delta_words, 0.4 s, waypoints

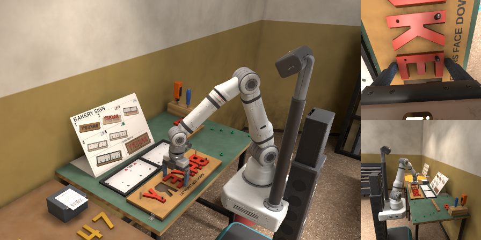R 28 907 1197, 1 100 -1, 83 -1 -56, 106. Base. Camera 1762, 3 45 89, 100 -6 0

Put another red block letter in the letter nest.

R right 1 up 38 away 31 tipaway 0 close 32 B500500500
